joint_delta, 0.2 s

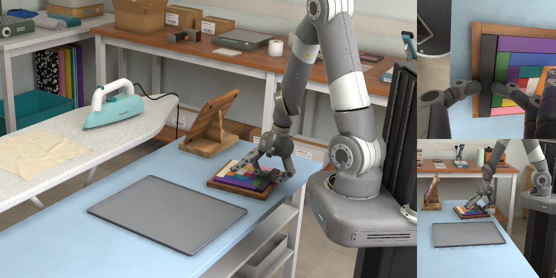R joints 58 19 -15 138 23 23 -74, 199 -360 811, 11 -8 -99, 85 -52 14, 17, tips 0 -22 158, 30 117 164, 0 18 160, -30 110 168. Torso joints 686. Base. Camera 654 1381 1698, -13 -91 -39, -99 12 5

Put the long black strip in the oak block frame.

R500500500500499501500497t500501500i500500500m500499500r500500500 B500500500
